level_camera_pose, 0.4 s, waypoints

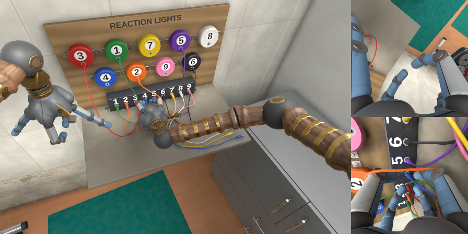R -104 774 715, -31 33 89, -59 67 -45, 37, tips 0 -28 178, 30 -1 178, 0 29 179, -27 0 178. L -342 587 419, 0 100 0, 16 0 -99, 20, tips 0 20 163, 140 0 163, 0 -20 162, -146 0 157. Base. Camera 821, 3 77 64, 100 -4 0
R474694429469533589441567455037t500500500i500500500m500500500r500500500 L414647355500600500516500401020t500500500i500500500m500500500r500500500 B500500500

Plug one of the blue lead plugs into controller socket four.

R475685414466533588442567453064t500482500i519503501m500509500r490500501 Lt500499500i506500494
